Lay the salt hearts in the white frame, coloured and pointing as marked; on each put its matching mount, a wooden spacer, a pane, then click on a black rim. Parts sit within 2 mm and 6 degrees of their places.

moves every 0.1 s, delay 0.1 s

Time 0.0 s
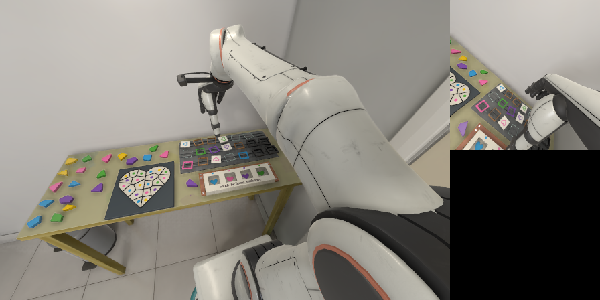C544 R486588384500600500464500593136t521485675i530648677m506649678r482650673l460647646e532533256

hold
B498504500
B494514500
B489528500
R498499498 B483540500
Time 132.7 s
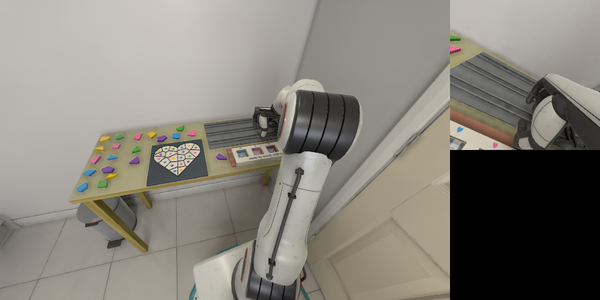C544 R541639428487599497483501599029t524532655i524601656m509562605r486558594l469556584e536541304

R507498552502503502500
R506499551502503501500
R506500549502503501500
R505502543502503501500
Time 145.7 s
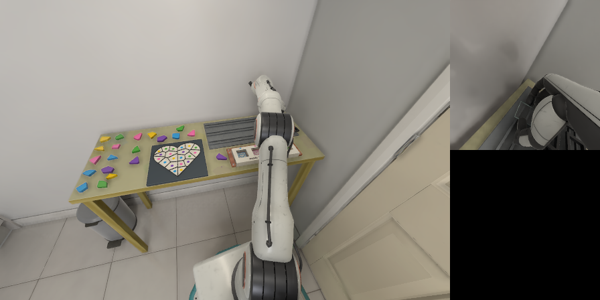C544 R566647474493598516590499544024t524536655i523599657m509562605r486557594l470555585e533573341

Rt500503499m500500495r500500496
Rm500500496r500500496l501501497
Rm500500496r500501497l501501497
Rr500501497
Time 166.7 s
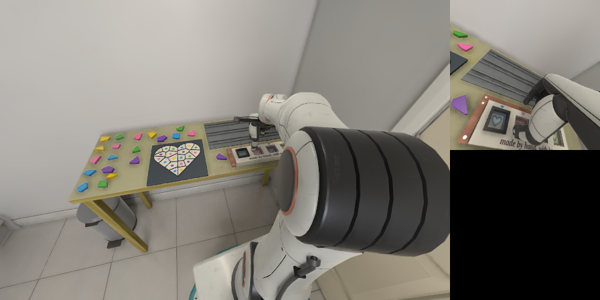C544 R534632400500600500505500600038t521525677i522607678m509562603r486557591l470556582e526533270

R543500529501525499500r500500502l500500501
R543500529501524498500m500500501
R542500529501524498500
R542499528501524498500
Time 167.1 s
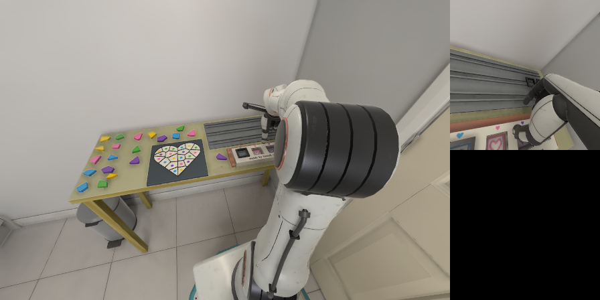C544 R552632413499600500540500591038t521525677i522607678m509562605r486557593l469556584e529534284

R544499529500525498500
R543500529500524498500
R542500528501524498500
R542500528501524498500
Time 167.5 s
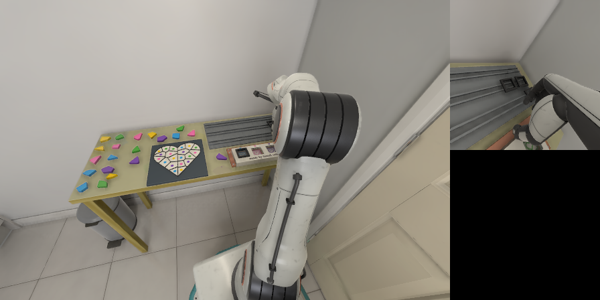C544 R570632425499600500570501571038t521525677i522607678m509562605r486557594l469556584e532539300

R541501527500523498500
R537504524500521498500
R529506519501517499500
R522509515501512499500
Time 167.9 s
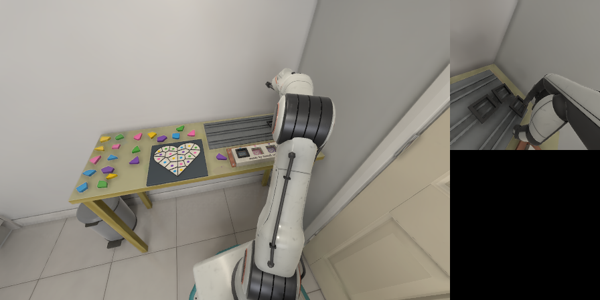C544 R587632437500600500590500543038t521525677i522607678m509562605r486557594l469556584e538550318

R513510509500507499500
R505510503500503499500
R501504500
hold
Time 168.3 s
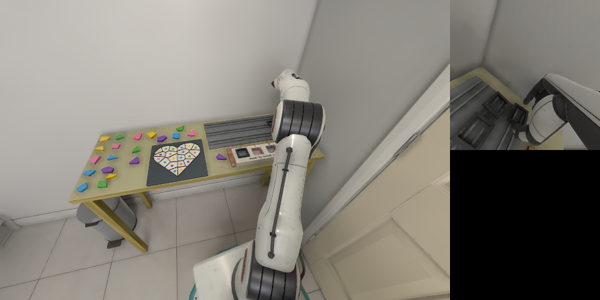C544 R597639447500600500595500532038t521525677i522607678m509562605r486557594l469556584e544559332

R499499499
hold
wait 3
R499498498
hold
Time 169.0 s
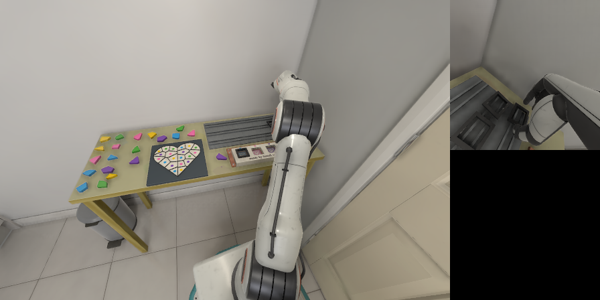C544 R594637442500600500595499532038t521525677i522607678m509562605r486557594l469556584e540557326

hold
hold
R500504499
R500509499
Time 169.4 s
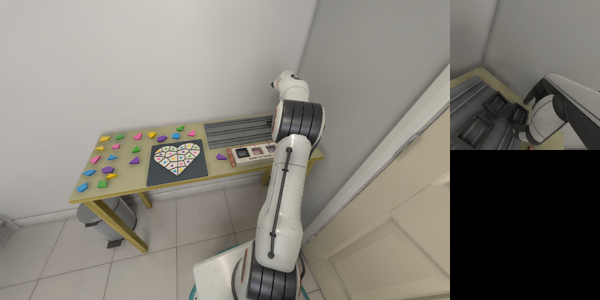C544 R594637441501600501595499532038t521525677i522607678m509562605r486557594l469556584e540557326

R500509499
R500506499
R500502499
hold
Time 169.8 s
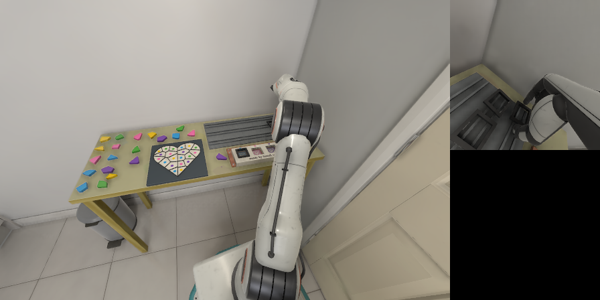C544 R594641441500600500595499532038t521525677i522607678m509562605r486557594l469556584e540557327

hold
Rt500504500i500497500
Rt500509500i500491500
Rt500513500i500487500
Rt500501500i500499500
